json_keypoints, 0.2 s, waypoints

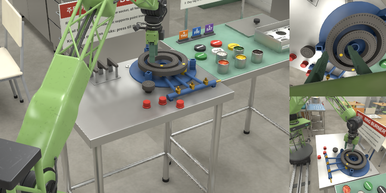R 1022 -17 893, 0 -1 -100, 99 17 0, 58. Base. Camera -737 -646 1842, 80 30 -52, 36 -93 0
{"arm": {"points": [1022.5, -15.9, 1012.8, 983.5, -23.5, 893.0, 1060.9, -10.6, 892.6]}, "base": [0.0, 0.0, 0.000]}

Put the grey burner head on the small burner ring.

{"arm": {"points": [925.5, -35.4, 996.5, 883.5, -15.4, 876.7, 966.4, -55.8, 876.3]}, "base": [-0.2, 0.1, 0.000]}
